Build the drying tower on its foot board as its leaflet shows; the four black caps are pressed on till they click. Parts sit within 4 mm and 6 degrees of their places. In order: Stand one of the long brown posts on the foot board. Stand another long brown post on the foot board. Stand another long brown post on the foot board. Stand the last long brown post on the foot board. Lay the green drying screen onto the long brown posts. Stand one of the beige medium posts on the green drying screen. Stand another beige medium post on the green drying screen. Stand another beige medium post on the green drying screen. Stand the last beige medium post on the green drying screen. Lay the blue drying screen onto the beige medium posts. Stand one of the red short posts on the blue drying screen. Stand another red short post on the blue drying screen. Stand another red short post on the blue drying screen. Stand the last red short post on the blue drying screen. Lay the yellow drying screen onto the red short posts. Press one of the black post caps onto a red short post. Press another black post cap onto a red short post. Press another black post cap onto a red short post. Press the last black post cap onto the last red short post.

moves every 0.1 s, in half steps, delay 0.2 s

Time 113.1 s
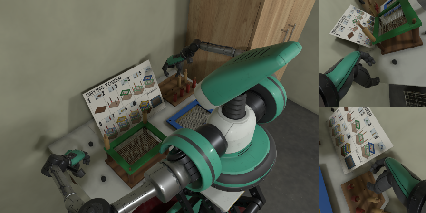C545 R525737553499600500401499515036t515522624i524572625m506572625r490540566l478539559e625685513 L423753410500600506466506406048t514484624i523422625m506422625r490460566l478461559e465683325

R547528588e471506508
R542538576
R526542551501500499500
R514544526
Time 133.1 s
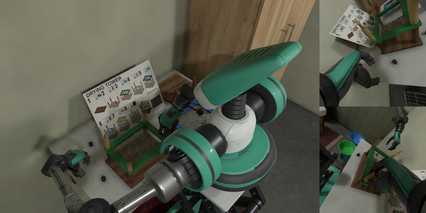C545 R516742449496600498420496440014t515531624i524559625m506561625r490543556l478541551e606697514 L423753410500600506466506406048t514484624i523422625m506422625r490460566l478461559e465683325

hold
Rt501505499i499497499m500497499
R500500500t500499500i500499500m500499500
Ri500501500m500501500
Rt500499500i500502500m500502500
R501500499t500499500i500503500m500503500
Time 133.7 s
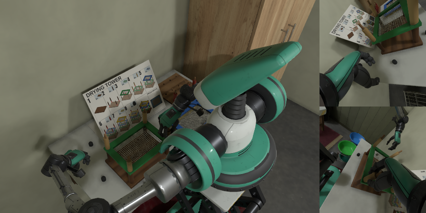C545 R516742449496600498420496440016t515530624i524560626m506561625r490543556l478541551e606697514 L423753410500600506466506406048t514484624i523422625m506422625r490460566l478461559e465683325

R501496499t500498500i500503500m500503500
R501486499t500492500i500510500m500508500r500498504l500500502
R500476500t500493500i500510500m500508500r500499503l500499503
R501458499r500498507l501498506e493472507
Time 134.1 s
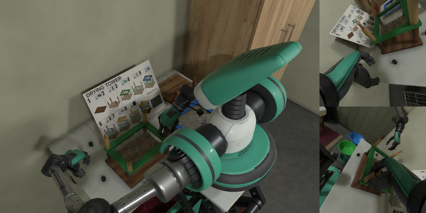C545 R516742448496600498420496440020t515528624i524562626m506564625r490543556l478541551e606697514 L423753410500600506466506406048t514484624i523422625m506422625r490460566l478461559e465683325

R501442499r500500504l500499504
R501434501r500500504l500500503
R503436500i499500500r500500502l500500502
R501446499r500500502
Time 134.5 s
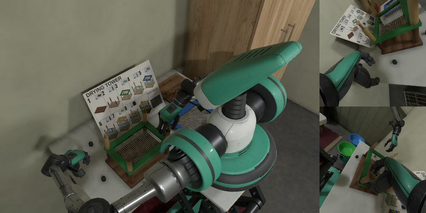C545 R516733449496600498420496440036t515521624i524572626m506572625r490541562l478540556e605693515 L423753410500600506466506406048t514484624i523422625m506422625r490460566l478461559e465683325

R501460499
R500478500r500499501l501500501
Rr500499501
hold
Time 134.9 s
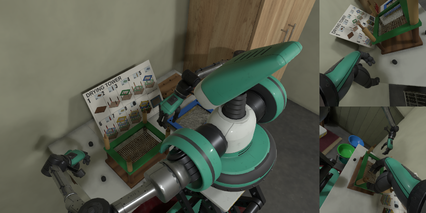C545 R517721449496600498420496441037t515521624i523572626m506572625r490541565l478540558e603688516 L423753410500600506466506406048t514484624i523422625m506422625r490460566l478461559e465683325

Rl500500501
hold
B494504500
B485509500
B474515500
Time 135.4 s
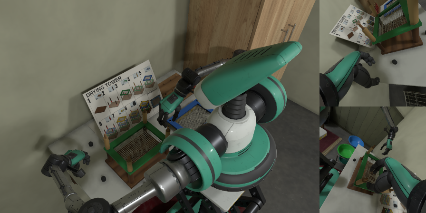C545 R517720449496600498420496440037t515521624i523572626m506572625r490540566l479539559e603688516 L423753410500600506466506406048t514484624i523422625m506422625r490460566l478461559e465683325

R504498487503500500500 B467520500
B461524500
B459524500
B461523500
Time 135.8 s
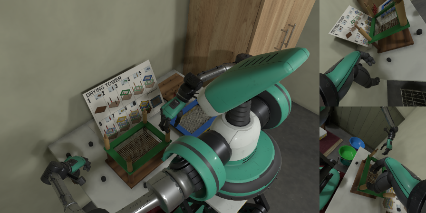C545 R519720439496600498420496440037t515521624i523572626m506572625r490540566l479540560e605688505 L426753399500600506466506406048t514484624i523422625m506422625r490460566l478461559e468683314

R500504503 B467520500
B475515500
B485509500
hold
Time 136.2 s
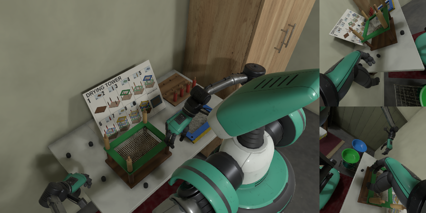C545 R524719419496600499420496440037t515521624i523572626m506572625r490540566l479540560e609688487 L431752380500600507466506406048t514484624i523422625m506422625r490460566l478461559e472683296

hold
hold
hold
hold
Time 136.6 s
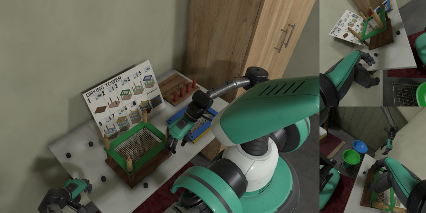C545 R525720415496600499420496440037t515521624i523572626m506572625r490540566l479540560e610688483 L431753376500600507466506406048t514484624i523422625m506422625r490460566l478461559e473683292

R506506514500504500500t500498500i500502500m500502500 L517490508500498500500t501502500i500498500m500498500
R512512540500510500500t500492500i500508500m500508500 L532480524500496500500t501506500i500494500m500494500
R519518566499516499500 L552466541500494500500
R524522581500520497500 L565456551500494500500
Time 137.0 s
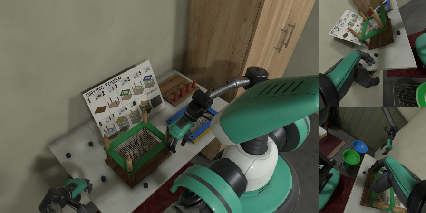C545 R525720416496600499419496441037t515521624i523573626m506573625r490540566l479540560e612688483 L433752377500600506467506406048t515485624i523422625m506421625r490460566l478461559e473683292

R527524592500522497500 L575450554500492500500
R529526596501524499500 L578448557500492500500
R529528599501526499500 L579446559501492499500
R527530598500526497500 L579446561501490499500
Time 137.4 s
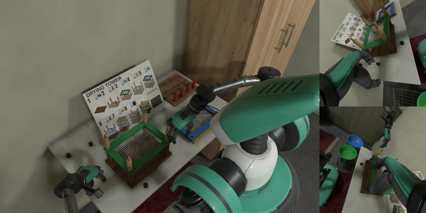C545 R529724433498600499412497452052t515513624i523580626m506580626r490540566l479540560e626687482 L445743388500600506471506404059t515490624i523416625m506416625r490460566l478461559e474681290

R527534598500524497500 L579448561501490499500
R527538598500524497500 L579448561500492500500
R527538598501524499500 L582452561500492500500
R529540596501524499500 L584458563501490499500e476518556
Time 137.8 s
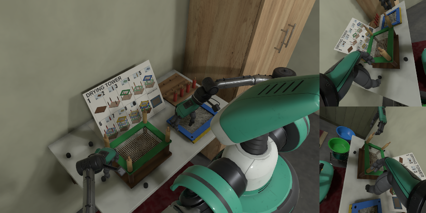C545 R533729451499600499406498467052t515513624i523580626m506580626r490540566l479540560e640685478 L459733399499600506477506403059t515490624i523416625m506416625r490460566l478461559e472682293

R527540598501524499500 L585470564501490499500e475520566
R526540596500524497500 L588480567501490499500e476524580
R526540596501524496500 L590492568501490499500
R529540596503524497500 L591500569500490500500
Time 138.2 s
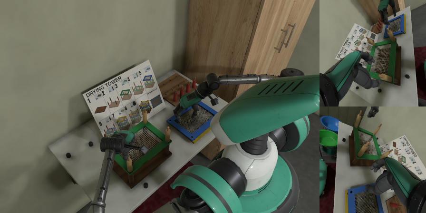C545 R539738474500600499401500486052t515513624i523580626m506580626r490540566l479540560e646684475 L477722414499600506484506401059t515490624i523416625m506416625r490460566l478461559e467686304

R529540596501524499500 L591506569500490500500
R527538598501524499500 L592508568501490499500
R527540595501524499500 L591514566501490499500
R526540596501524499500e488502508 L588522567500490500500e518520611
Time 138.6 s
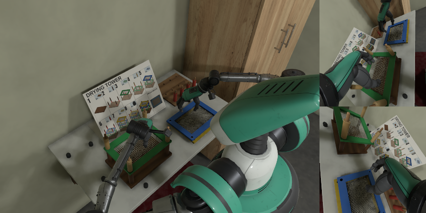C545 R544746495502600499400502503052t515513624i523580626m506580626r490540566l479540560e648684474 L496721430499600506491505401059t515490624i523416625m506416625r490460566l478461559e463693325

R527540595501524499500 L585534564500490500500e526520605
R526538596501524499500 L584544563501490499500e536524595
R527542589500522497500 L581554560501492499500
R524544578501520499500 L578560557501492501500
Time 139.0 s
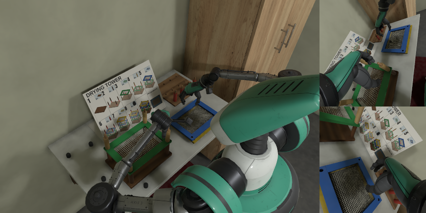C545 R549754515503600499402503520052t515513624i523580626m506580626r490540566l479540560e644686476 L513726444499600505498505400059t515490624i523416625m506416625r490460566l478461559e466698348

R515546554501514499500 L576566556501492501500
R508542529501508499500 L576564556501492499500
R502528510 L576566556501492499500
R500512503503502500500 L575566557500492500500e568520562
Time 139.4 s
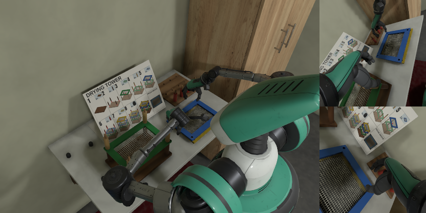C545 R554763531504600498406505534052t515513624i523580626m506580626r490540566l479540560e639690478 L530737458499600505505505400059t515490624i523416625m506416625r490460566l478461559e476705366

L575566557500492500500e572516560
L573564556503492500500e578516554
L569566552503492500500
L563564547501492499500
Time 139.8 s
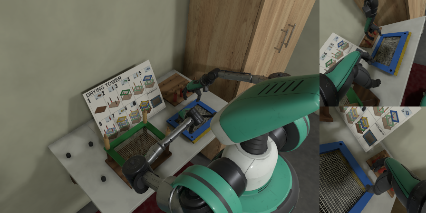C545 R554766533505600499407505535052t515513624i523580626m506580626r490540566l479540560e638691478 L543748469499600505510505401059t515490624i523416625m506416625r490460566l478461559e490710380

L544560532
L522552517
L505536507
hold
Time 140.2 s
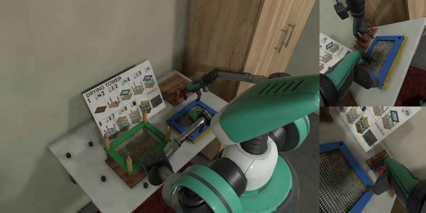C545 R554766533505600499407505535052t515513624i523580626m506580626r490540566l479540560e638691478 L557761480499600505516505401059t515490624i523416625m506416625r490460566l478461559e505714388

L499504499
hold
R500504500 L500506500
R503516500 L501524501
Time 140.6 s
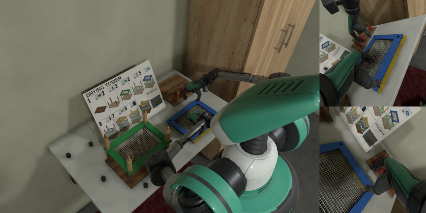C545 R554766533505600499407505535052t515513624i523580626m506580626r490540566l479540560e638691478 L558766481499600505516505401059t515490624i523416625m506416625r490460566l478461559e507715388

R506530500 L501544501
R506542500 L500550500500498500500e511508499
R504544501 L500544500
R503540500499500499500 L500528500
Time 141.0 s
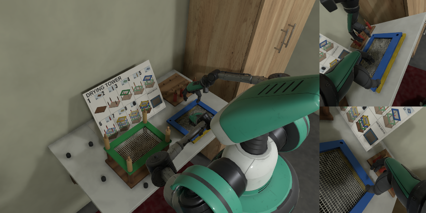C545 R554769532505600498407505535052t515513624i523580626m506580626r490540566l479540560e637692478 L559770482499600505516505401059t515490624i523416625m506416625r490460566l478461559e509717388

R500532500
R500518500
R500508500
hold
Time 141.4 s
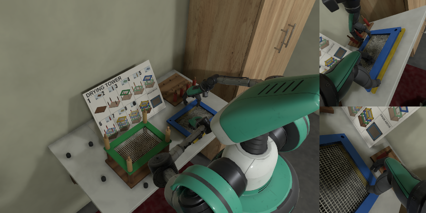C545 R555777533505600498407506535052t515513624i523580626m506580626r490540566l479540560e635695478 L559776482499600505517505402059t515490624i523416625m506416625r490460566l478461559e510718388

R500502500
Rt500503500i500497500m500497500 Lt500496500i500503500m500503500
Rt500509500i500492500m500491500 Lt500490500i500508500m500508500
Rt500512500i500488500m500488500 Lt500491500i500512500m500512500
Rt500511500i500488500m500488500 Lt499501500i500512500m500512500
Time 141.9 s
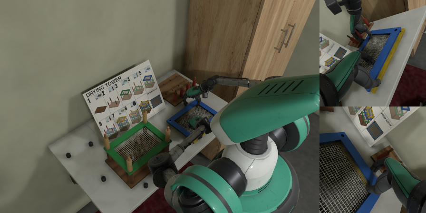C545 R555777533505600498407506535051t515514624i523580626m506580626r490540566l479540560e635696478 L559776482499600505517506402058t515490624i523417625m506416625r490460566l478461559e510718387

Rt500503501i500502500m500494500 Li500502500m500512500
Rt500497500m500494500 Lt499499500m500499500
Rt500506498i500492498m500498498l500500499 Lt500491499i500503499m500498499r500500499l501500499
Rt501513497i499487498m500496498r500500497l500500497 Lt501484498i499507498m500501498r500500497l501500497
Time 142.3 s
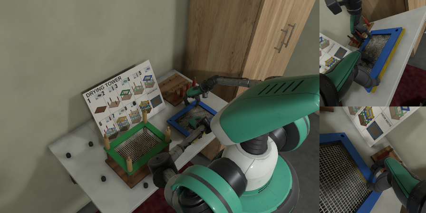C545 R555777533505600498407506535033t515521625i524573626m506566626r490540566l479540560e635696478 L559776482499600506517506402043t515488624i524426626m506433625r490460566l478461559e510718387

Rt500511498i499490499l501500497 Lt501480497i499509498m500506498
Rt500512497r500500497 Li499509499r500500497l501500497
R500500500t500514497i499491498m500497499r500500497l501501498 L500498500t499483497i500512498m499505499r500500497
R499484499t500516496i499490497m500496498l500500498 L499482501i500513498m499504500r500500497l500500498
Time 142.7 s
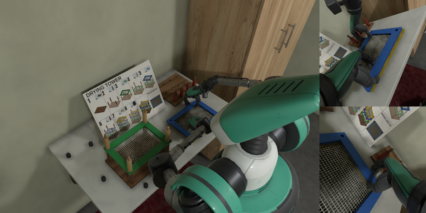C545 R555777533505600498407506535030t516522624i523570626m506563624r490540563l479540557e635696478 L559776481499600505517505402035t517480624i523427625m506434623r490460563l479461557e510718387

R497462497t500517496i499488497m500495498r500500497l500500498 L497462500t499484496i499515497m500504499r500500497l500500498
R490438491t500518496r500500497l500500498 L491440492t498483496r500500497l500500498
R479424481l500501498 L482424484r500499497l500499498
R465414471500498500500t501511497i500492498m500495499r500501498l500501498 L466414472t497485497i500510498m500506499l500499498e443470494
